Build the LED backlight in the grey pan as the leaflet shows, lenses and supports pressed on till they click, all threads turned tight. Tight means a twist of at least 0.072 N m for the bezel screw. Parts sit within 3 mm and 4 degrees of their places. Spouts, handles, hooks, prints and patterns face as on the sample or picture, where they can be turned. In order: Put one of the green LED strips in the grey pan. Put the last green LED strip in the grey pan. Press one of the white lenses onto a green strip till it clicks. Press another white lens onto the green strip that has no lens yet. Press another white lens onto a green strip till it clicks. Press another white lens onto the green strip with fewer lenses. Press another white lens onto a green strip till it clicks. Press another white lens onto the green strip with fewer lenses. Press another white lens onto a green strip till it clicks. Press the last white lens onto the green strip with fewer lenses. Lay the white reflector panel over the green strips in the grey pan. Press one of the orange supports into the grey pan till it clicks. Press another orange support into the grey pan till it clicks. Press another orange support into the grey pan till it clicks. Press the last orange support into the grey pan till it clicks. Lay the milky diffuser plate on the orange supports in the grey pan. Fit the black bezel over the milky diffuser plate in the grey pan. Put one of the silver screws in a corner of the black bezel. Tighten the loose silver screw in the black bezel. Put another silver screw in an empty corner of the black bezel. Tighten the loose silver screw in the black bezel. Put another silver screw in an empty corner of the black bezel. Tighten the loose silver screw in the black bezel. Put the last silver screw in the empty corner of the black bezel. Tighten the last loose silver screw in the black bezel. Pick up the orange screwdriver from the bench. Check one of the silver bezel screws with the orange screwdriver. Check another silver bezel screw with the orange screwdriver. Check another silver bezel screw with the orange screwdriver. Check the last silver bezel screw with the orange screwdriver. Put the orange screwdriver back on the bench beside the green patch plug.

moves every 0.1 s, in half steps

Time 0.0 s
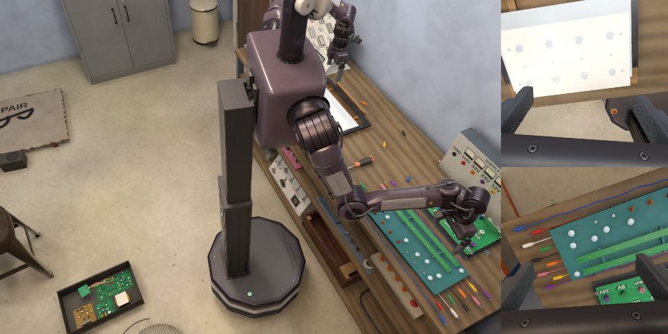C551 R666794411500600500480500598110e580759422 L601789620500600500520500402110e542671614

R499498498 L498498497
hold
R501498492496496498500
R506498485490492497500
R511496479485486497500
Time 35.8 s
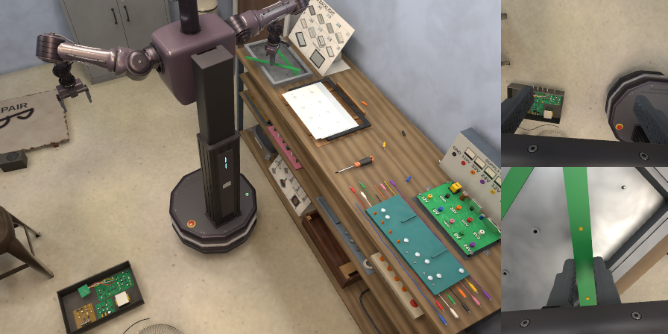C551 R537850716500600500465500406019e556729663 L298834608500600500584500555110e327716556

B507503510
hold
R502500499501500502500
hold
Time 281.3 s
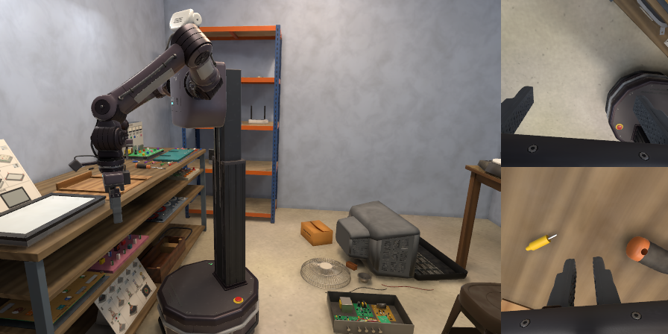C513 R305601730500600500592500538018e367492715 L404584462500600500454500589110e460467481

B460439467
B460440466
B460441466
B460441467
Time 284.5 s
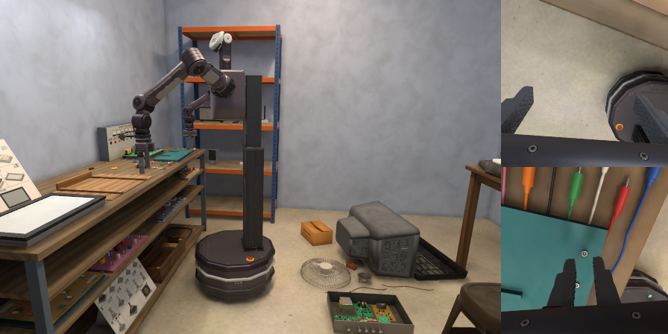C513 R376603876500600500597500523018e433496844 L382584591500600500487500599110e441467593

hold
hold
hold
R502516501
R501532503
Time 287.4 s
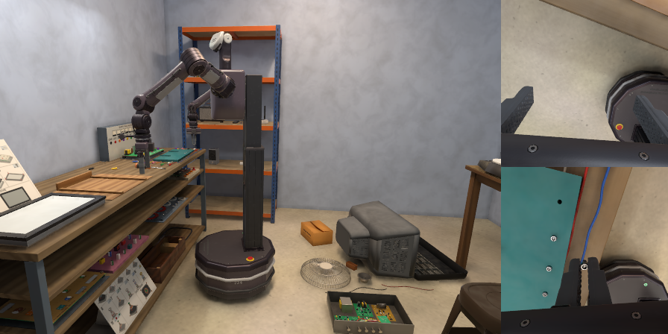C513 R386597862500600500597500523007e445483846 L382584591500600500487500599110e441467593

hold
B502502504
B505504511
B509507519
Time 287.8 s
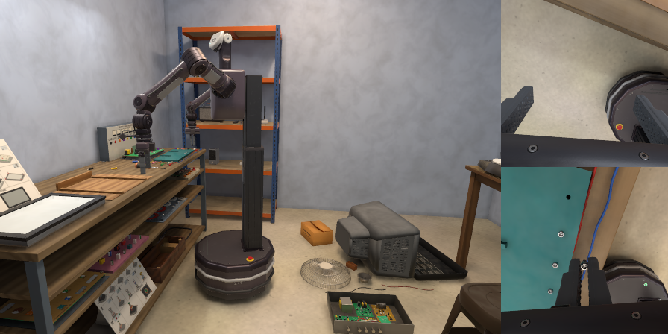C513 R382597859499600499597501525007e442483845 L384584588500600500485500599110e442467591

B513510527
B516512535
B519515542
B522518548
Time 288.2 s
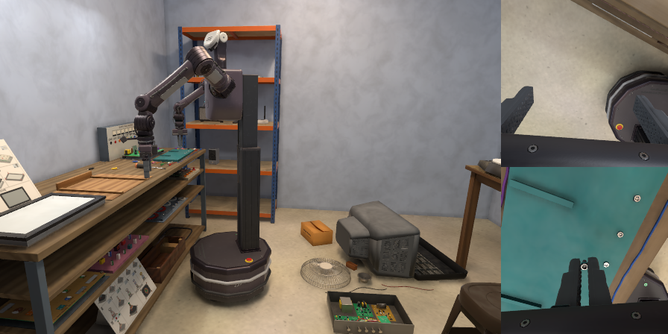C513 R360597840500600499593501536007e423483835 L392584571500600500473500596110e449467583

B524520554
B526522560
B529524565
B531526570
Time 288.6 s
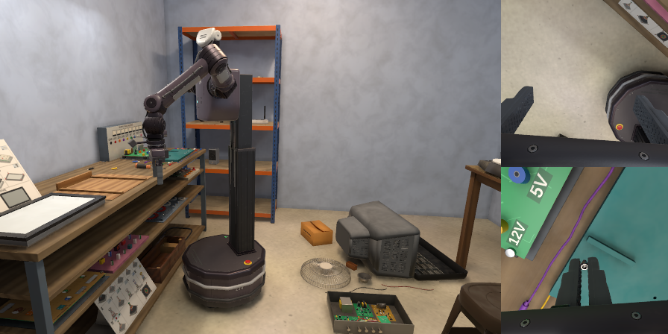C513 R333597809500600499586501550007e393483812 L409584549500600500458500591110e464467568

B532528574
B533529576
B535530578
B536531581
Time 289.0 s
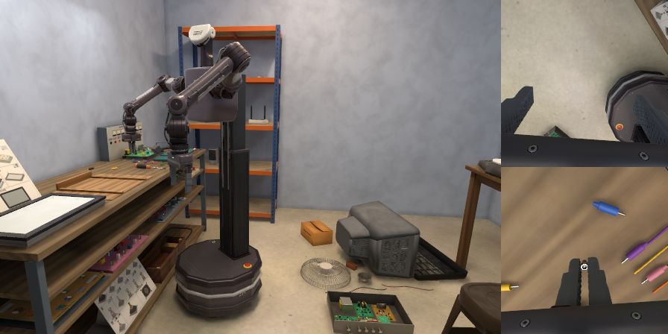C513 R300597751500600499570500571007e362483775 L442584520500600500436500577110e487467555

B536531582
B535531582
B535531581
B535530580
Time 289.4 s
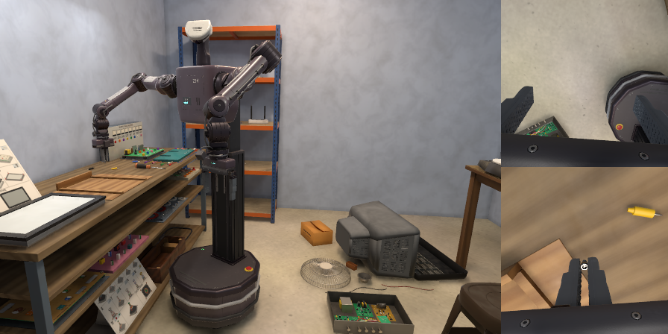C513 R284597690500600499550500587007e338483728 L479584502500600500419500558110e515467547

B534529577
B532528574
B531527571
B529525567
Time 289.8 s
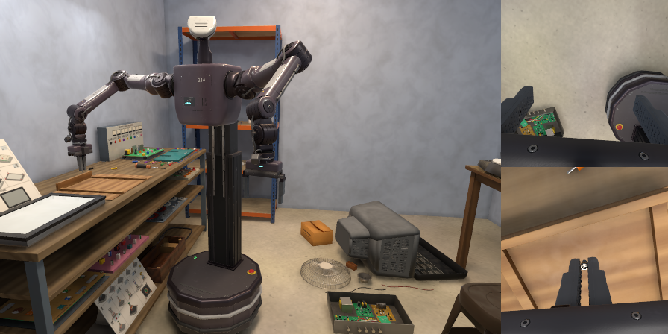C513 R284597633500600500529500596007e327483682 L516584493500600500408500538110e541467545

B527523562
B525520556
B523518549
B520516543
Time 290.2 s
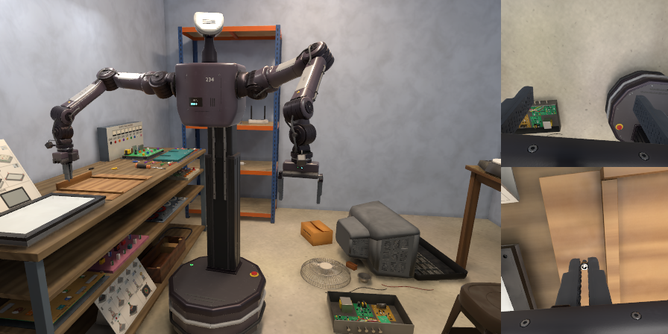C513 R292597592500600500513500599007e326483645 L544584493500600500403500522110e561467549

B516513536
B512510529
B509507521
B506505513
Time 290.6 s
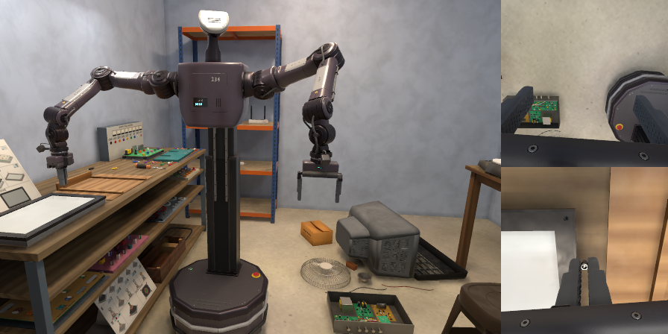C513 R298597573500600500505500600007e329483626 L557584494500600500401500514110e571467552

B503502505
hold
hold
hold
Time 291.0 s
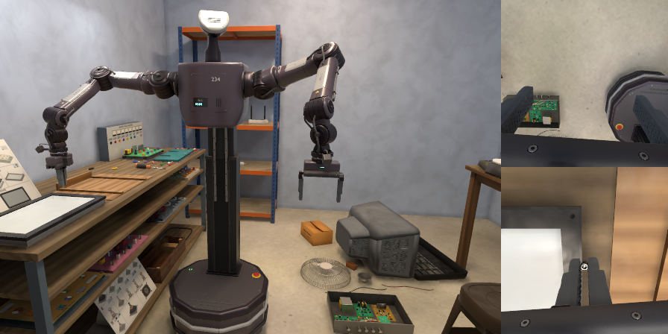C513 R298597572500600499505501600007e329483624 L558584495500600500401500514110e572467552

hold
hold
R490498498500496500500
R475500497500490500500
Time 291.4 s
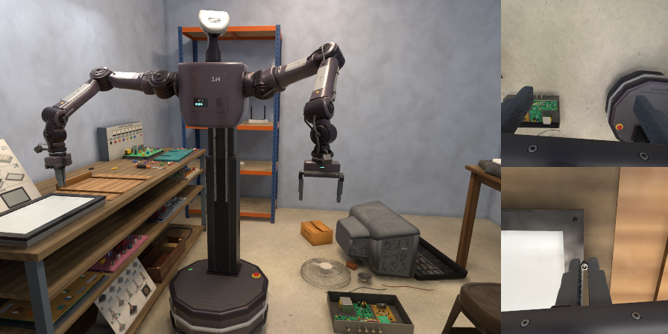C513 R296597572500600499502501600007e329484624 L558584494500600500401500514110e572467552

R461502496500486500500
R452502492499484502500
R458500493501486503500
R471500498502482501500
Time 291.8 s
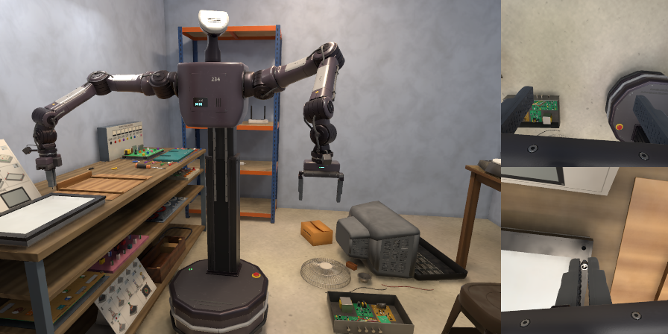C513 R287598570500600500491500600007e328488620 L558584494500600500401500514110e572467552

R487498499500450500500
R499498502500412500500
R502498501499396502500
R502498501499394502500
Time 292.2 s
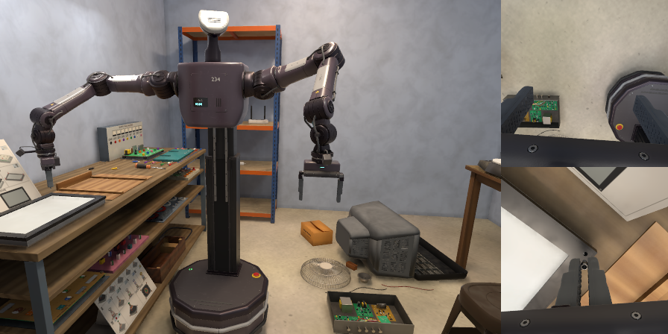C513 R286598570499600500433499574007e328489618 L558584494500600500401500514110e572467552

R501498503500392500500
R501498503500392500500
R502498501500392500500
R502498501500392500500
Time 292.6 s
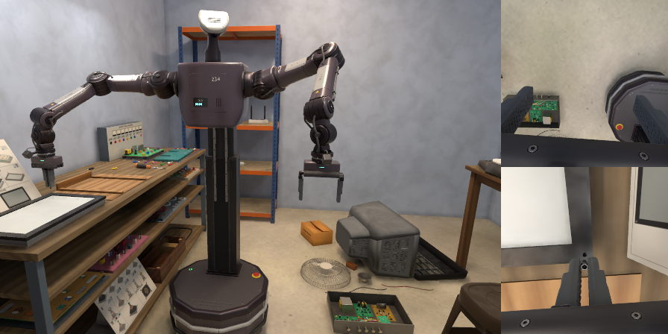C513 R286598570499600500400499501007e328489618 L558584494500600500401500514110e572467552

R503498503501392498500
R503498503500400500500
R502498501500438500500
hold
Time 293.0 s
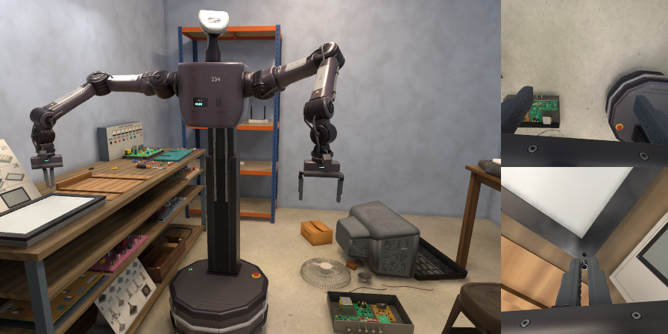C513 R286598570500600500416500446007e328489618 L558584494500600500401500514110e572467552

hold
R501498503
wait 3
R503498503
hold
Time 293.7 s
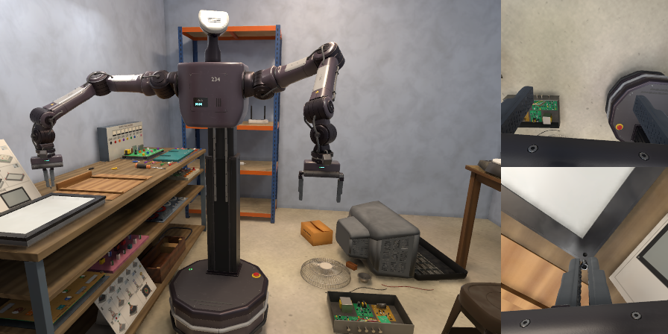C513 R286598570500600500416500446007e328489618 L558584494500600500401500514110e572467552

R501498503
hold
hold
R502510501
R501522503
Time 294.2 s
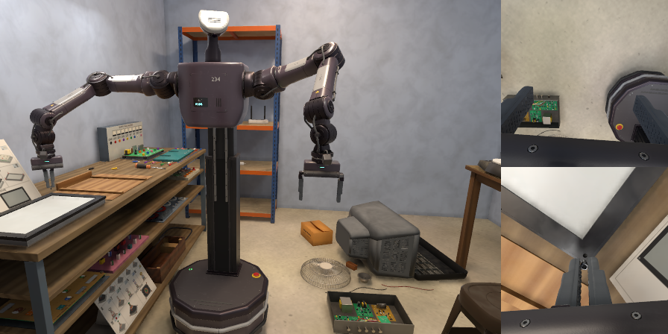C513 R286599570500600500416500446007e328489618 L558584494500600500401500514110e572467552

R499522502
R500514500
R502510501
R501506503
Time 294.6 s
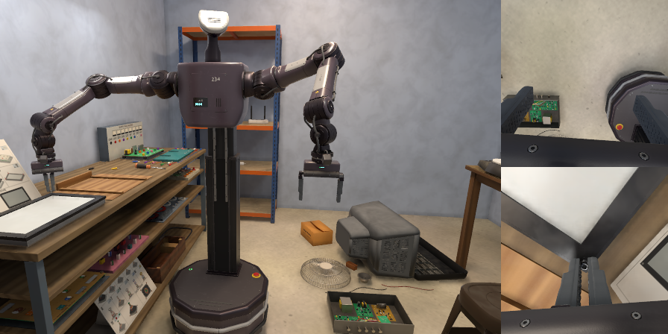C513 R286603570500600500416500446007e328492616 L558584494500600500401500514110e572467552

R502504505
R503504503
R501504503
R501504503
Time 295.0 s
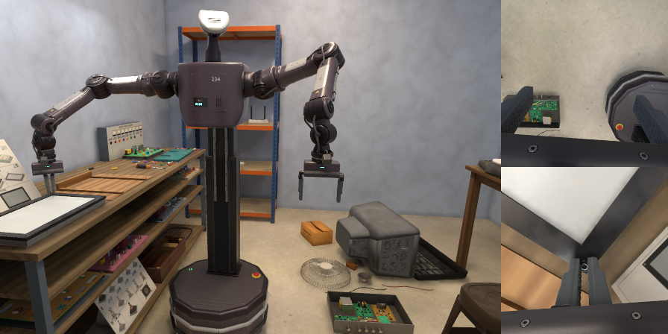C513 R286604570500600500416500446007e328492616 L558584494500600500401500514110e572467552

R502502501500498500500
R502500501
hold
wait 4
R503498499
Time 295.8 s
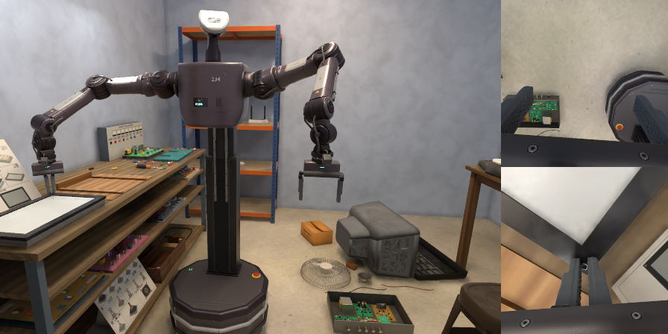C513 R286605570500600501416500445007e328493616 L558584494500600500401500514110e572467552

hold
hold
R503498499498546499500
R502500501497592501500
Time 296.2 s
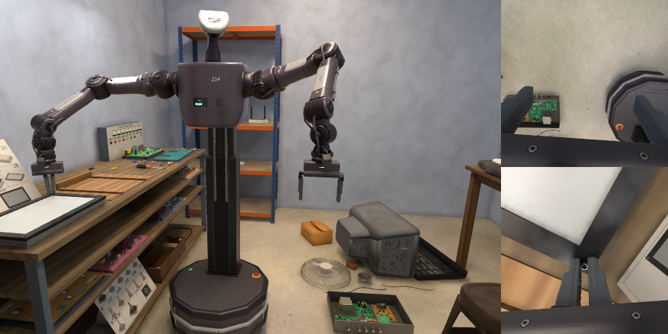C513 R286605570500600500406500466007e328493616 L558584494500600500401500514110e572467552

R502500501499606502500
R502498501500608500500
R502500501500608500500
R502500501498608499500
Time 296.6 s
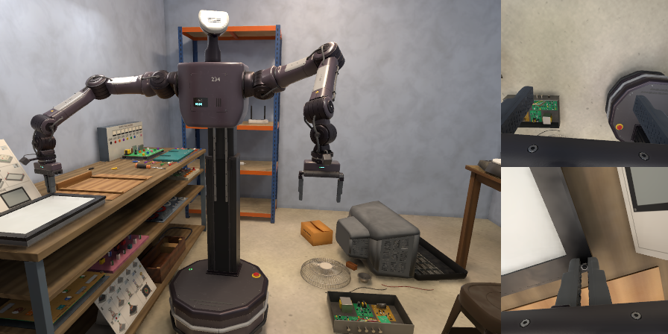C513 R286605570500600500411500546007e328493616 L558584494500600500401500514110e572467552

R502500501498608499500
R502500501500608500500
R502500501500608500500
R502500501500608500500
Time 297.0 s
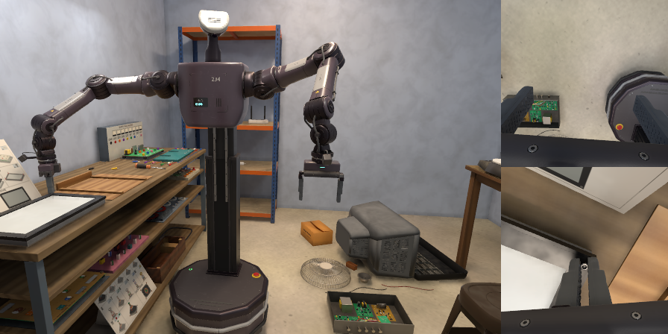C513 R286605570500600500473500596007e327493616 L558584494500600500401500514110e572467552

R502500501500608500500
R504500500500608500500
R504500500500608500500
R504500500500608500500
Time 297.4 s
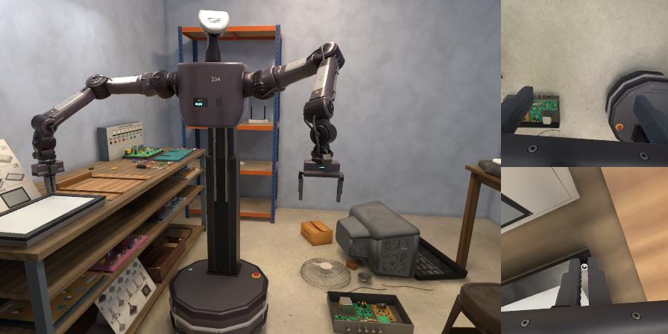C513 R286605570500600500552500585007e328493616 L558584494500600500401500514110e572467552

R504500500500608500500
R504500500500608500500
R504500500498608499500
R503500499498608499500
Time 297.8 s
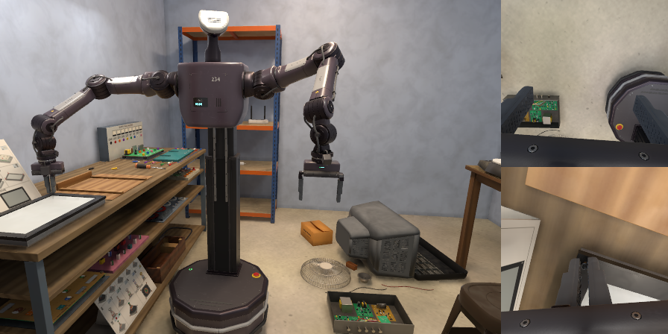C513 R286605570500600500598500519007e328493616 L558584494500600500401500514110e572467552

R503500499498608499500
R503500499500608500500
R503500499500608500500
R503500499498608499500
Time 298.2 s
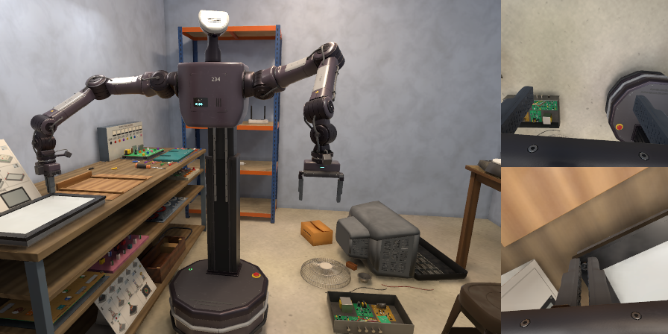C513 R286605570500600501581501441007e327493616 L558584494500600500401500514110e572467552

R503500499498608499500
R503498499498600499500
R503498499497562501500
hold
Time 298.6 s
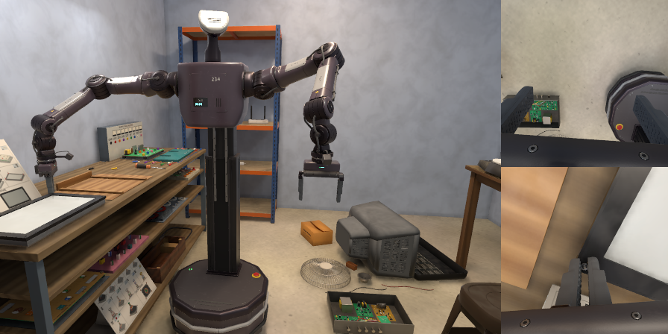C513 R286605570499600500535500406007e328493616 L558584494500600500401500514110e572467552

hold
hold
R503498499500498500510
R503498499500490500507
R503498499498452499500
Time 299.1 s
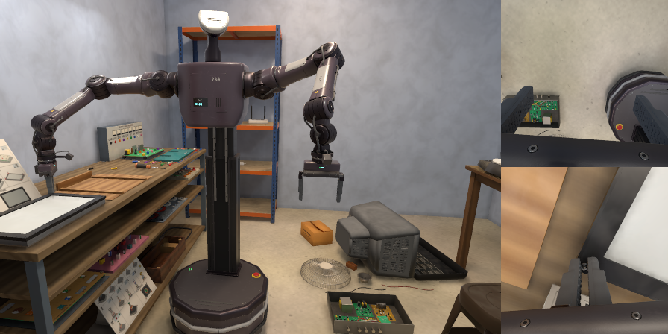C513 R286605570499600501537501407007e328493616 L558584494500600500401500514110e572467552

R503500499498412499500
R504500501500394500500
R501498503500392500500
R500498504500392500500
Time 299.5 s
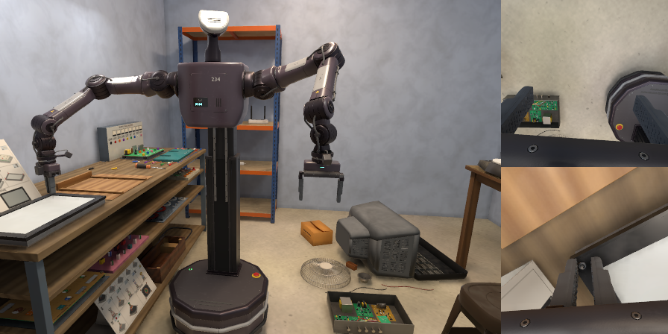C513 R286605570500600500590500456014e328493616 L558584494500600500401500514110e572467552

R502498505500392500500
R501498503500392500500
R502498501500392500500
R502500501500392500500
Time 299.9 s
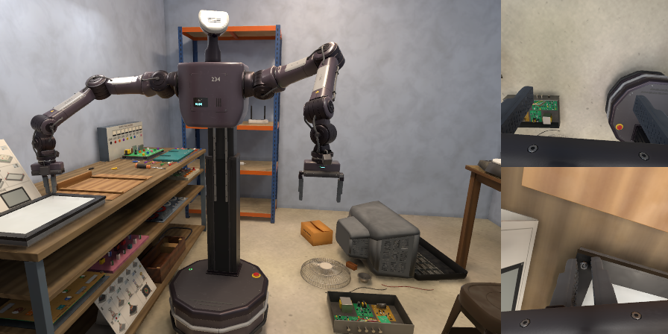C513 R286605570500600500593500536014e328493616 L558584494500600500401500514110e572467552

R501498503499392502500
R501498503499392502500
R500498504500392500500
R501498503500394500500
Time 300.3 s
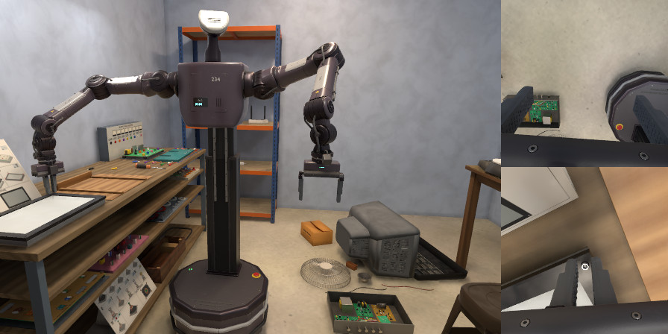C513 R286605570500600500537500593014e328493616 L558584494500600500401500514110e572467552

R502498501500392500500
R502498501500392500500
R502498501500392500500
R501498503499392502500
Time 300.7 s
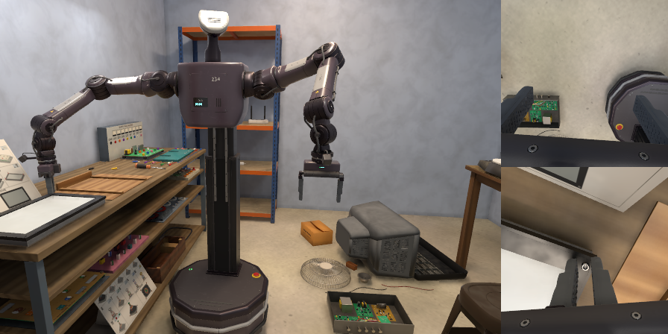C513 R286605570500600500458500591014e328493616 L558584494500600500401500514110e572467552

R501498503498392499500
R501498503500392500500
R504500501500394500500
R502498501500394500500
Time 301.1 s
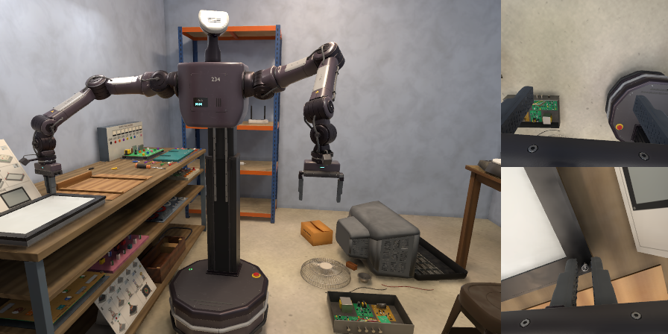C513 R286605570500600500405500531014e328493616 L558584494500600500401500514110e572467552

R502498501500392500500
R502498501500392500500
R501498503500400500486
R501498503500438500500
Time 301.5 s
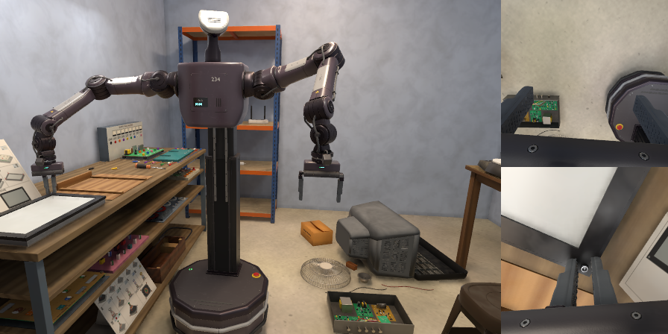C513 R286605570500600500411500454014e328493616 L558584494500600500401500514110e572467552

R501498503500488500500
R501498503498544499500
R502498501498586499500
R502498501500604500500
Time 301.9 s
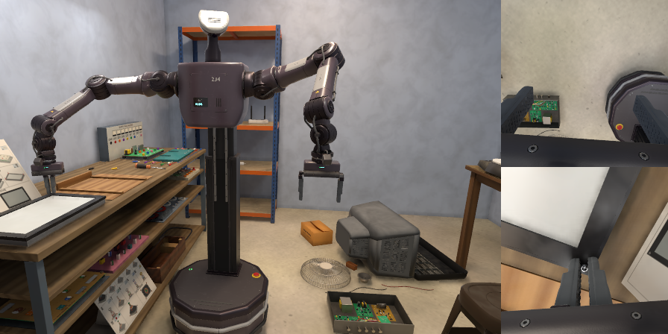C513 R286605570500600500403500477008e328493616 L558584494500600500401500514110e572467552

R502498501500608500500
R503498503500608500500
R504498501500608500500
R504498501502608501500
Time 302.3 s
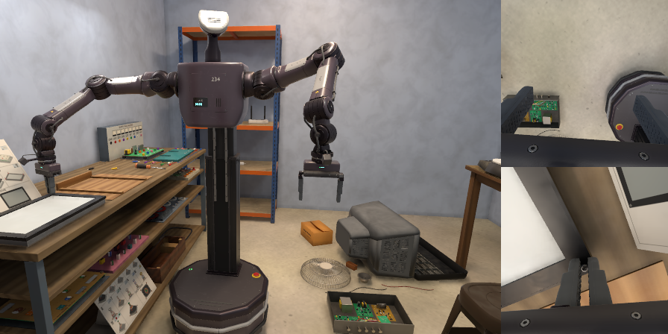C513 R286605570500600500417500556008e328493616 L558584494500600500401500514110e572467552

R504498501500608500500
R504498501500608500500
R504498501500608500500
R504498501500608500500
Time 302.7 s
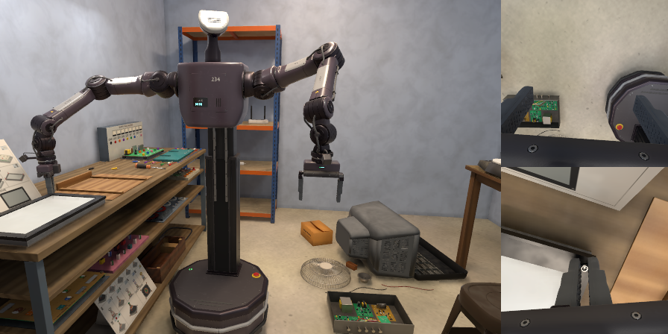C513 R285605570500600500484500599008e328493616 L558584494500600500401500514110e572467552

R504498500500608500500
R504498500500608500500
R504498500498608499500
R504498500498608499500
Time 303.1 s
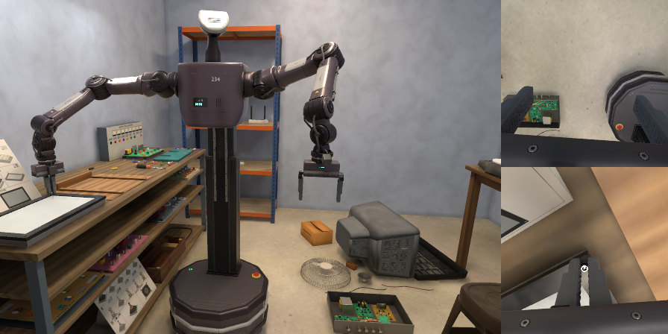C513 R286605570500600500562500579008e328493616 L558584494500600500401500514110e572467552

R504498500500608500500
R504498500500608500500
R503498499498608499500
R503498499498608499500
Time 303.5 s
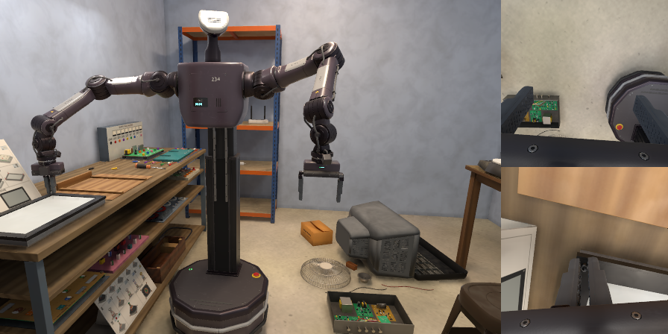C513 R286605570500600500600500508008e328493616 L558584494500600500401500514110e572467552

R503498499500608500500
R503498499499608502500
R503498499499608502500
R503498499498608499500
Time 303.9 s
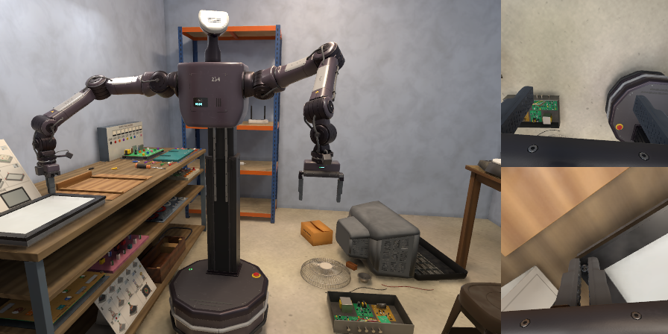C513 R286605570500600501574501433008e328493616 L558584494500600500401500514110e572467552

R501498498498600499500
R501498498497562501500
hold
hold
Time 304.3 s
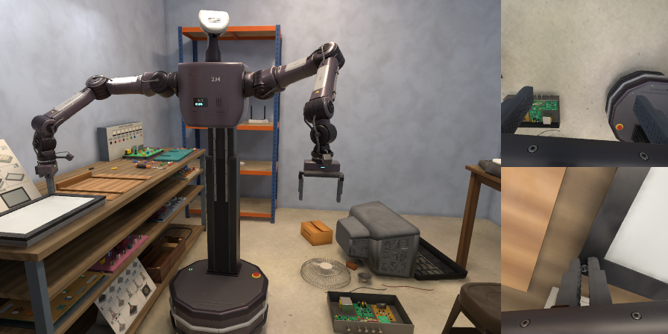C513 R286605570500600500534500406008e328493616 L558584494500600500401500514110e572467552

R500498500500500500500
hold
hold
R501498498498498499510
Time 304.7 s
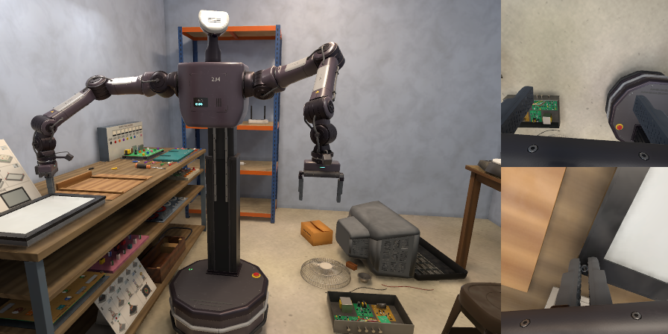C513 R286605570500600501534501406008e328493616 L558584494500600500401500514110e572467552

R500498500498490499507
R500498500499452502500
R502498501499412502500
R501496503500394500500
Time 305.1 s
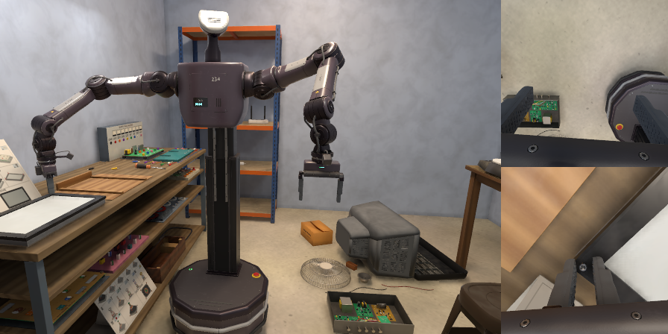C513 R286605570500600500572500430017e328493616 L558584494500600500401500514110e572467552

R501496503500392500500
R503498503500392500500
R503498503500392500500
R502498501500392500500
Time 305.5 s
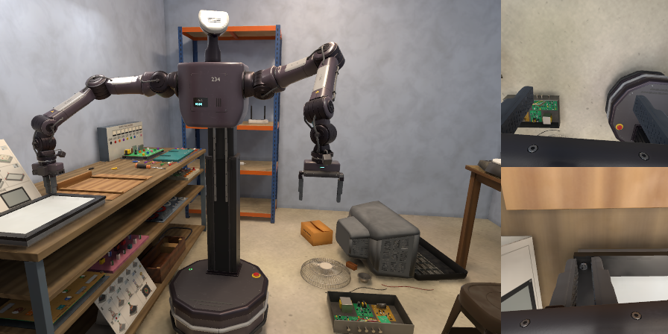C513 R286605570500600500600500505015e328493616 L558584494500600500401500514110e572467552

R502498501500392500500
R501498503500392500500
R501498503500392500500
R501498503500392500500
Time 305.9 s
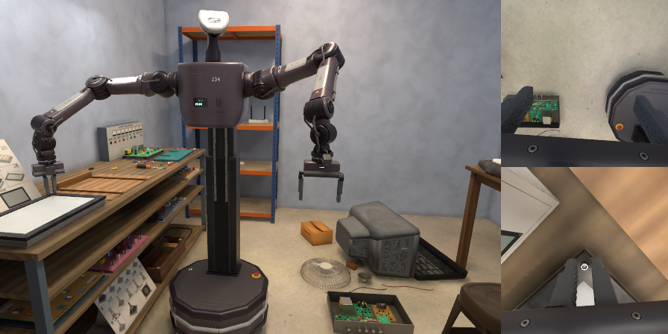C513 R286605570500600500564500577015e328493616 L558584494500600500401500514110e572467552

R502498501500392500500
R502498501500392500500
R501498503499392502500
R501498503497392501500
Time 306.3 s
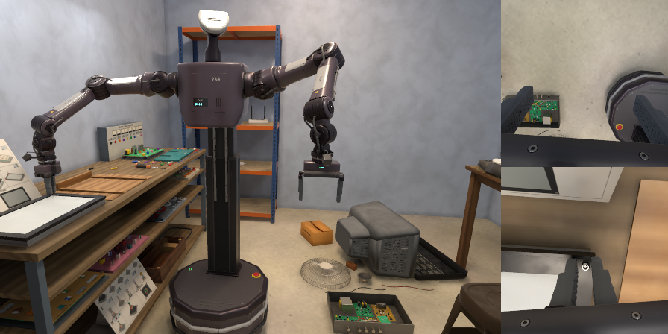C513 R286605570499600500487500599015e328493616 L558584494500600500401500514110e572467552

R501498503500392500500
R503498503500392500500
R504498501500392500500
R501498503500392500500
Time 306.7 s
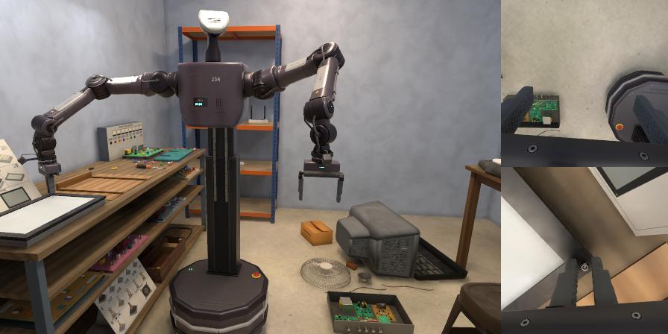C513 R286605570500600500419500558015e328493616 L558584494500600500401500514110e572467552

R502498501500392500500
R502498501500392500500
R504498501500392500500
R501498503500392500500
